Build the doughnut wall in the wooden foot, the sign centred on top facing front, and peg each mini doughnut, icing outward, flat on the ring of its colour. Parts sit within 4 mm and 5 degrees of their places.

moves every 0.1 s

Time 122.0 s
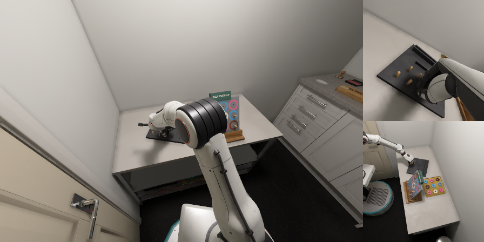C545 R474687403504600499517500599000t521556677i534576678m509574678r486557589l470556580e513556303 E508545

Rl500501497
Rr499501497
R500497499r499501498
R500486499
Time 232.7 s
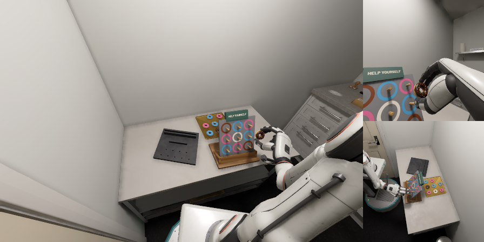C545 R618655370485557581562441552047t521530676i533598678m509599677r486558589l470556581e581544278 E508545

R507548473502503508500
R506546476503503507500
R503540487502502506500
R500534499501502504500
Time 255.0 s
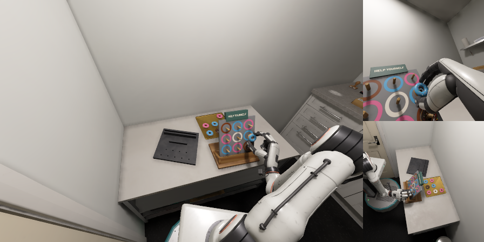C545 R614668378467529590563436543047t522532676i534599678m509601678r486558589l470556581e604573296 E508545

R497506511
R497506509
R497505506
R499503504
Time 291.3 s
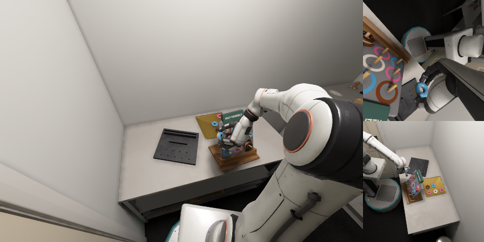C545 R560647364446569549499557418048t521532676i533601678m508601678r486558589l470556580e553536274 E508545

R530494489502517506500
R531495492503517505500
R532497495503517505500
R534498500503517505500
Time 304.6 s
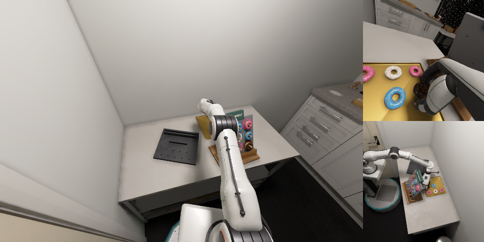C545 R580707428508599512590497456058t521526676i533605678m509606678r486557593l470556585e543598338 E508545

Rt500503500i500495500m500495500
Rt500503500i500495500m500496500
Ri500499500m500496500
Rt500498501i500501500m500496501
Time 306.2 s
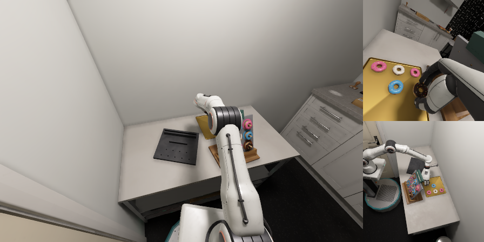C545 R570691428506599508598495481050t521529677i534600678m509600678r486558589l470556581e539582331 E508545

R478494498497482500500
R476496497497481500500
R476495497498481500500
R476495497498481500500
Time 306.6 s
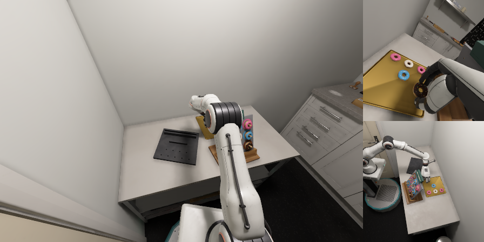C545 R560689427505600505599494510050t521529677i534600678m509600678r486558589l470556581e535574326 E508545

R477495498498482501500t500504500i500497500m500499500
R477496498498481501500
R476495497498481501500
R475494497499481500500
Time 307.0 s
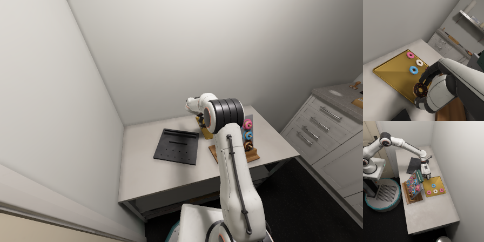C545 R549688426503600503592496538048t521530677i534599679m509600678r486558589l470556581e533567322 E508545

R476495498499481500500
R476495497499481501500
R476495497500481501500
R477494496500481501500
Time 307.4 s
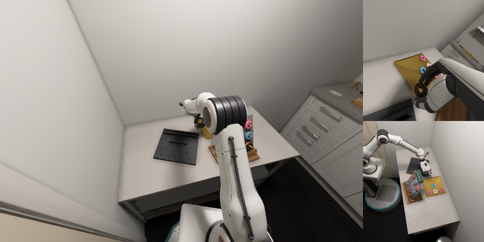C545 R539686425503600502577496563048t521530677i534599679m509600678r486558589l470556581e531562317 E508545

R478495495500481501500
R479494494500481501500
R480494493500481501500
R482494492500481501500
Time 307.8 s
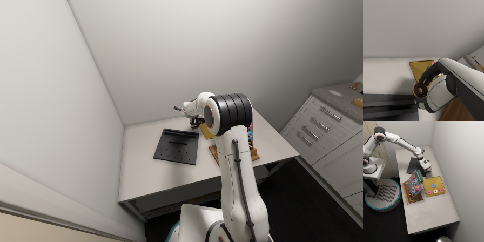C545 R529684423502600502556497583048t521530677i534599679m509600678r486558589l470556581e531557312 E508545

R483494491501481501500
R485494490501481501500
R487493489501481501500
R489493488501481501500
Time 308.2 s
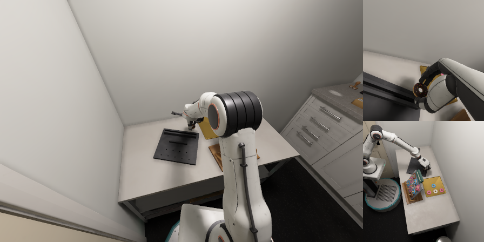C545 R521682419501600503530496595048t521530677i534599679m509599678r486558589l470556581e533552307 E508545

R491493486501481501500
R493492484501481501500
R496492482502481501500
R499493480503481501500t501502499i499498499
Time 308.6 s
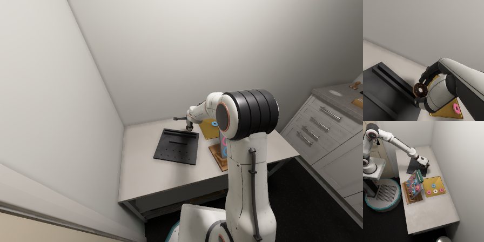C545 R517679413500600506501494600047t521530677i534599679m509599678r486558589l470556581e536547301 E508545

R501494478502482502500
R504493475503482502500
R508493472504482502500
R513492469504482502500
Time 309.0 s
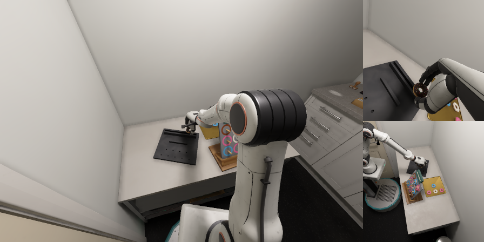C545 R518676404496599510473489596047t521530676i533599678m509599678r486558589l470556581e541543293 E508545

R517492465504482502500
R523491460505482502500
R529490456506483503500
R534488454508483503500
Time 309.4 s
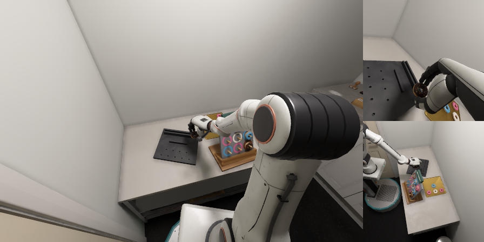C545 R526671388490598518449480584047t521530676i533599678m509599678r486558589l470556581e548538283 E508545

R537487454509484503500
R539487457511486503500
R539486461512488503500
R539485466513489502500
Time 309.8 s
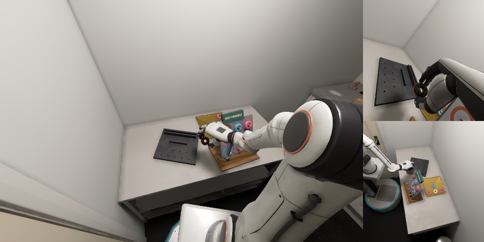C545 R541665370481592533434463565047t521530676i533599678m509599678r486558589l470556581e554535273 E508545

R539485472513489501500
R539485479514489500500
R537485487514490499500
R535485494514490497500
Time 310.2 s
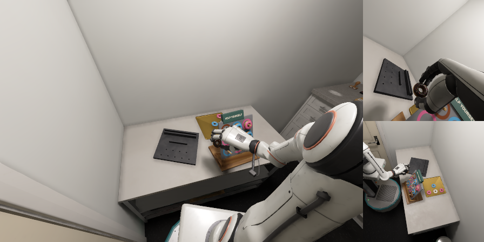C545 R556657362473582550426450544047t521530676i533599678m509599678r486558589l470556581e561536272 E508545

R532485499514490496500
R531485502514490495500
R530486504514490494500
R528487505514489494500
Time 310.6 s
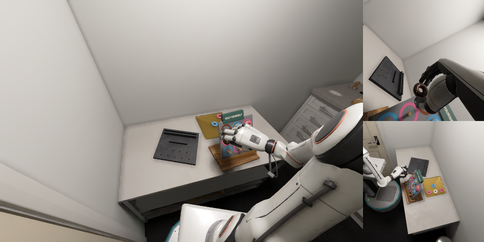C545 R568650363470572563417448520047t522530676i533599678m509599678r486558589l470556581e569539275 E508545

R526489506513489494500
R520494510511491494500
R514498515510492494500
R506503517506495496500
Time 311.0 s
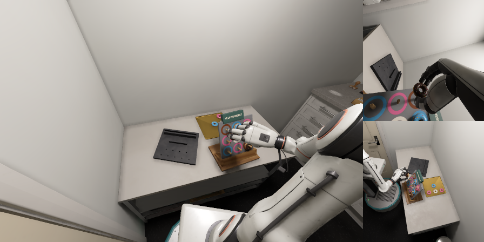C545 R577646367466563570411454498047t522530676i533599678m509599678r486558589l470556581e576543280 E508545

R501506516503498498500
R498506513
R497505508
R498502503
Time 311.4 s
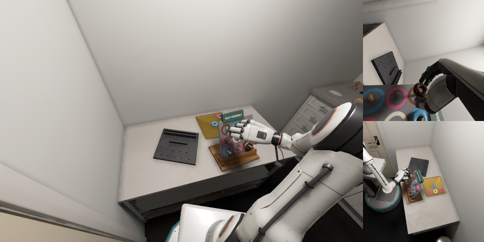C545 R576649373465562571411455495047t522530676i533599678m509599678r486558589l470556581e578546284 E508545

hold
hold
hold
hold
R500500501501499501500
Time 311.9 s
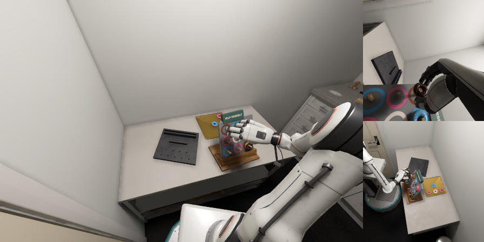C545 R576649373465561571411455495047t522530676i533599678m509599678r486558589l470556581e578546284 E508545

R500500502501497502500
R500500502501497502500
R499501502501498502500
R498502504
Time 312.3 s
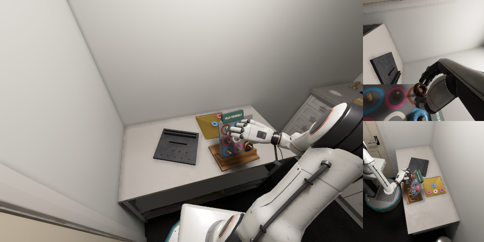C545 R576649374461559570412453491047t522530676i533599678m509599678r486558589l470556581e580548287 E508545

R497505507
R496506510
R495506511
R496506510
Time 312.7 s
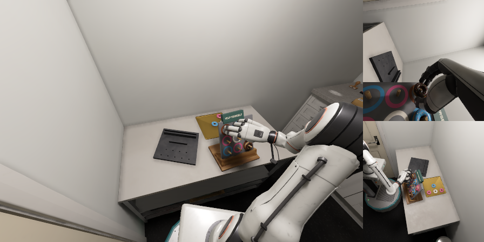C545 R575652378461559570413452491047t522530676i533599678m509599678r486558589l470556581e581550290 E508545

R497506508
R497504506
R497503504
hold
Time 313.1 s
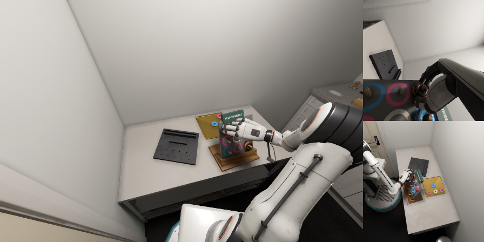C545 R573654382461559570412452491047t522530676i533599678m509599678r486558589l470556581e582552293 E508545

R500501500
R500500500
hold
hold
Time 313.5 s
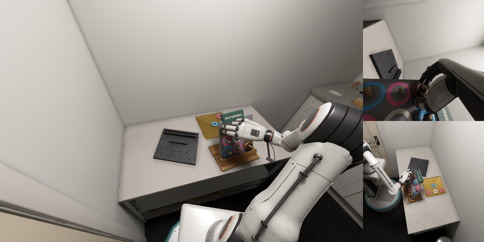C545 R573655382461559570412453491047t522531676i533599678m509599678r486558589l470556581e582552293 E508545

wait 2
R499500500500499500500t500501500i500499500
Rt499500500i500500501
Rt500499500i500501500m500501500
Rt500498500i500502500m500502500
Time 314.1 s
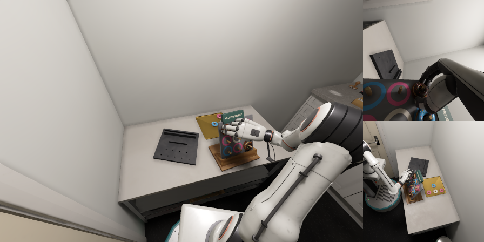C545 R573655382461559570412453491047t521531676i533600679m509600678r486558589l470556581e582552293 E508545

Rt500497500i500502499m500503500
Rt500496500i500503500m500503500
Rt500491501i500507500m500507500r500500502l500500502
Rt500490501r500500503
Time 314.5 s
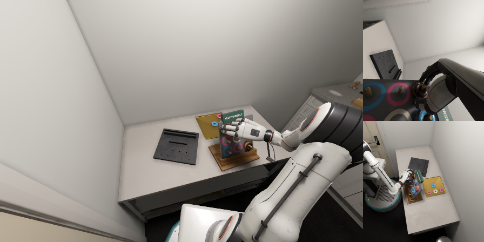C545 R573655382461559570412453491055t521528676i533604678m509604678r486558589l470556581e582552293 E508545

Rt500490501r500500503l500500503
Rt500492500r500500503
Rt500493500i500501500m500501500r500499502
hold
